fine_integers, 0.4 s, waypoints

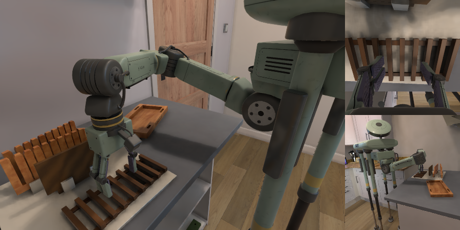R 334 409 56, 0 0 -100, 35 -94 0, 75. Base. Camera -27 477 379, 77 -48 -42, -54 -84 -2
33429,40876,5580,30887,5555,-8,7458,0,0,0

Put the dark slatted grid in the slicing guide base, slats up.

33541,40903,2809,31001,5575,57,7459,8,25,5
